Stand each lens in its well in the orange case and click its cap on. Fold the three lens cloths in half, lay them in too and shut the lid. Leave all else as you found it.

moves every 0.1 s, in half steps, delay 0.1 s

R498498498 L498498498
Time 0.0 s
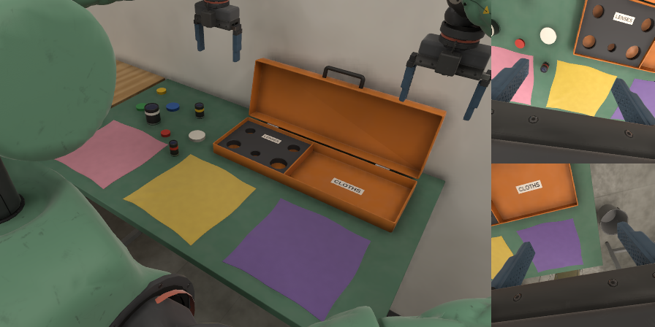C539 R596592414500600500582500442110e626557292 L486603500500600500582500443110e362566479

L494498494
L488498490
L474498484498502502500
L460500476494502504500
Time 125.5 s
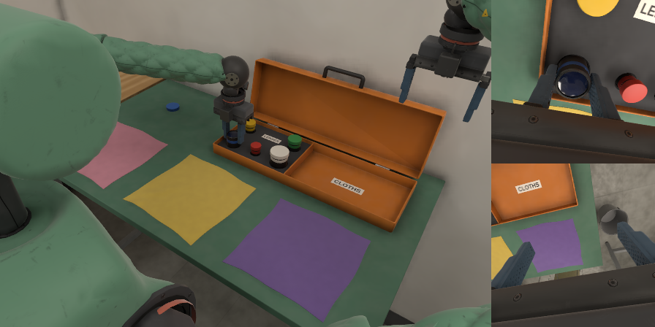C539 R596593414500600500582500442110e626560293 L496665489500600500582500443041e370594484

hold
L498496498
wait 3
L500498498500500500519
hold
hold
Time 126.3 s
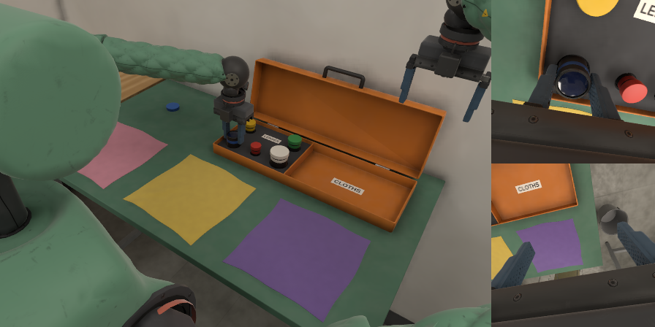C539 R596593414500600500582500442110e626560293 L496665489500600500582500443041e370594484

hold
L498496500
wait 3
L498490498
L498482498
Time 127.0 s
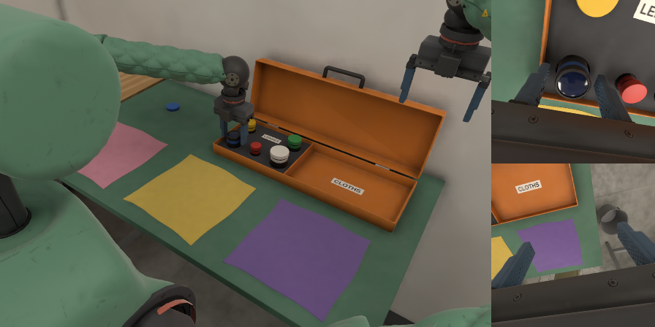C539 R596593414500600500582500442110e626560293 L496665489500600500582500443060e371594484

L498462498
L494448502
L478440522502502500500
L458448544e476486494
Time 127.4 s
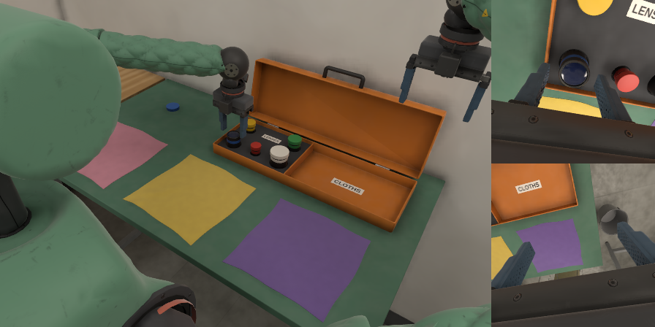C539 R596593414500600500582500442110e626560293 L495658490500600500582500443060e370592484

L440468562e460492490
L434488572e462502490
L430500576e458510488
L430498576500500500503e464508490
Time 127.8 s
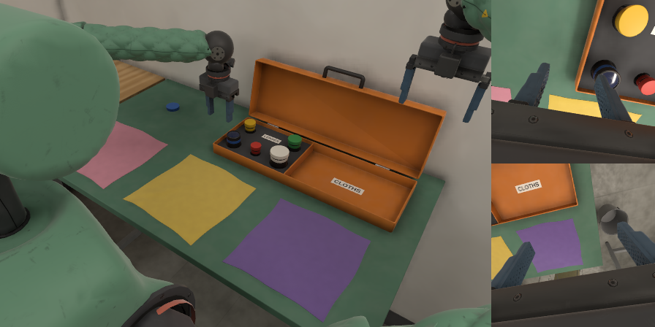C539 R596593414500600500582500442110e626560293 L484653503500600501582500442060e360589482

L428498576e468506490
L432496574
L430500574
L430498576
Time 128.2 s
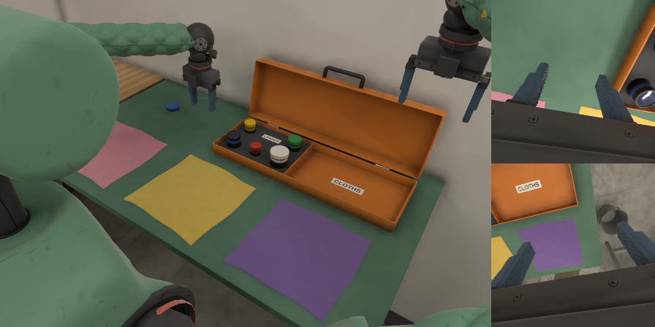C539 R596593414500600500582500442110e626560293 L470653519500600500582500442063e350590478

L434498572
L434498572e490500496
L432496574
L432498572
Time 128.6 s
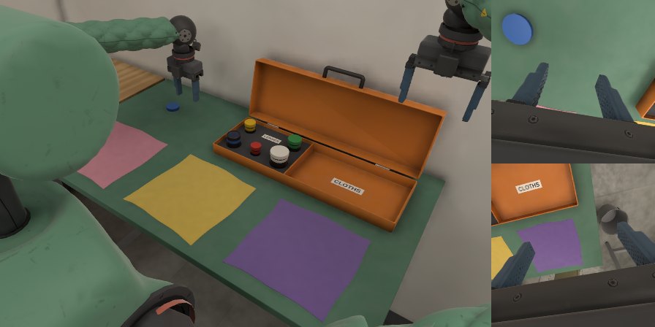C539 R596593414500600500582500442110e626560293 L456653534500600500582500442063e343591476

L432508572
L438524566
L454550548e510520506
L472572528e518522510
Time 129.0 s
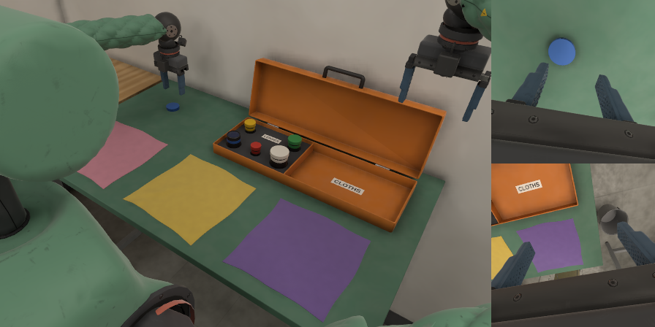C539 R596593414500600500582500442110e626560293 L442657549500600500582500442063e340593474

L488576512e520522510
L498562502
L502542498
L500526496
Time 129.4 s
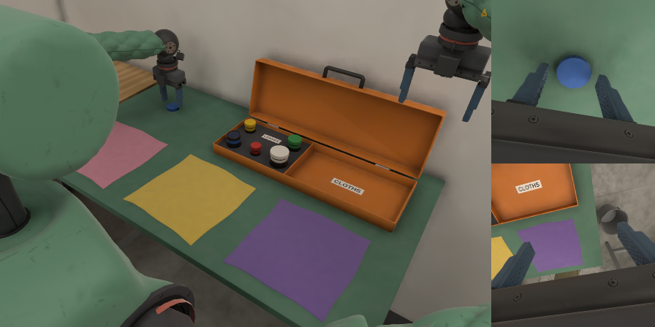C539 R596593414500600500582500442110e626560293 L440672552500600500582500442063e340597474

hold
L500500496
L500496498
hold
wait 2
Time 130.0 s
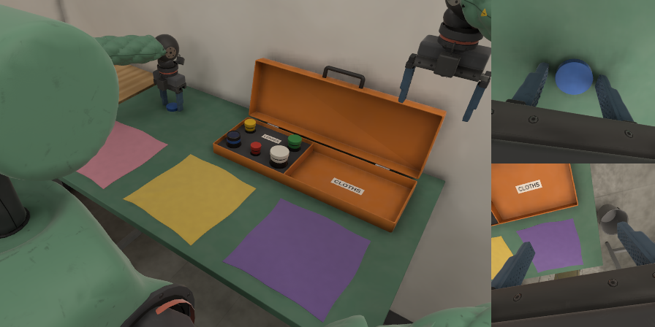C539 R596593414500600500582500442110e626560293 L440674552500600500582500442063e340598475

L502496496
L502494496
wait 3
L502498498500500500494
L500500496498498502460
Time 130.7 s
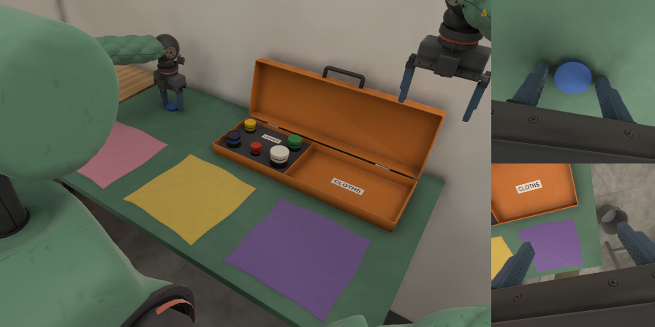C539 R596593414500600500582500442110e626560293 L440674551500600500582500442063e340598475

L500500496498498502460
L500498496500500500460
L502496498502500500490
L500496498500500500490
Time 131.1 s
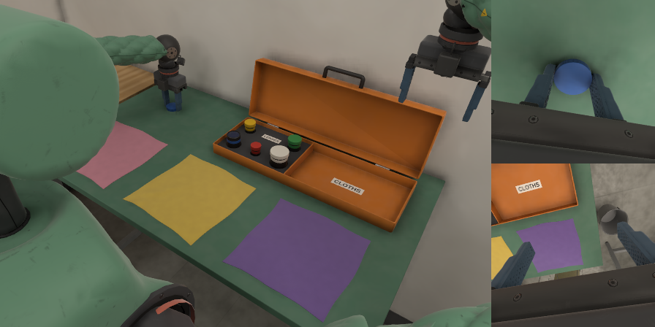C539 R596593414500600500582500442110e626560293 L440675551499600500582500443046e341599475

L500496498500500500490
hold
hold
hold
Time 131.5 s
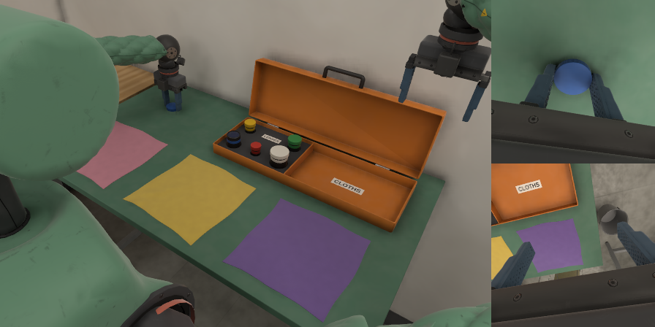C539 R596593414500600500582500442110e626560293 L440675551500600500582500443046e341599475

hold
L502488498
L502478498
L500460496
L500442496
L502420494e510480504
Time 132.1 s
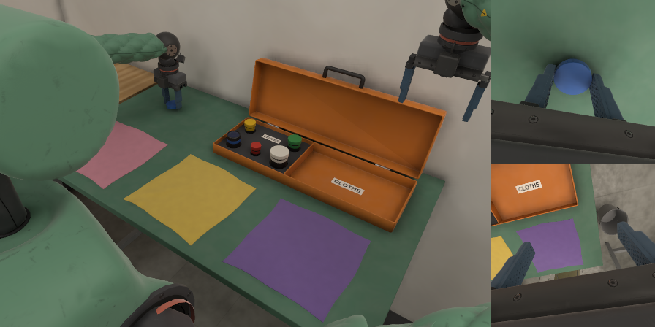C539 R596593414500600500582500442110e626560293 L440671551500600500582500443046e340598475

L508410490500500498500e514472506
L524418470
L542438450
L558464434
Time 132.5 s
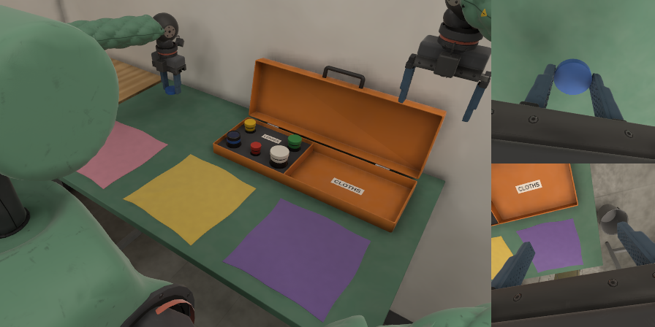C539 R596593414500600500582500442110e626560293 L442656549501600500582499443046e339593474

L564484426
L566496424e536498516
L568498424e538492516
L566496424
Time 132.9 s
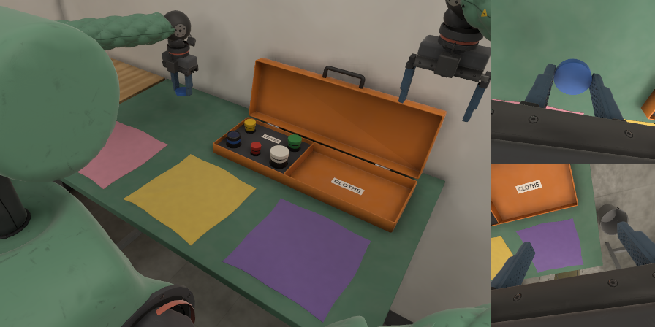C539 R596593414500600500582500442110e626560293 L455651535500600500582500443046e342591475

L568496422
L566496424
L566496424e550496518
L566496424
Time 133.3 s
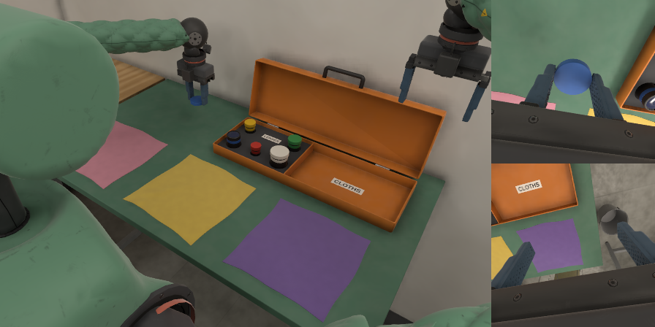C539 R596593414500600500582500442110e626560293 L468651520500600500582500443046e349590478

L566496424
L566496424
L566496426e562496518
L566498424
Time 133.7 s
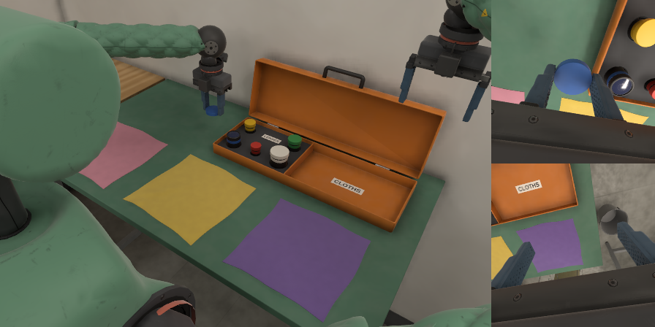C539 R596593414500600500582500442110e626560293 L482651505500600500582500443046e357589481

L562500428
L550514442
L530528464
L512530482
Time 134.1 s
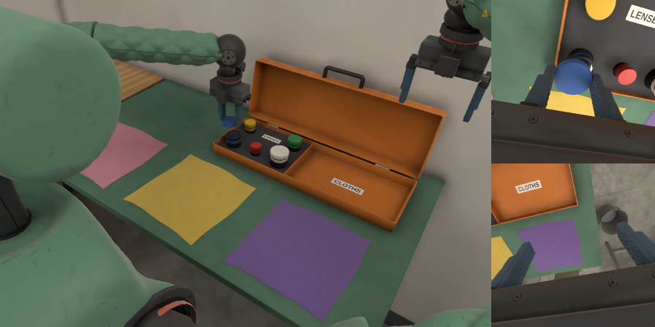C539 R596593414500600500582500442110e626560293 L495652491500600500582500443046e368589484

L502520492
L498508498
hold
hold
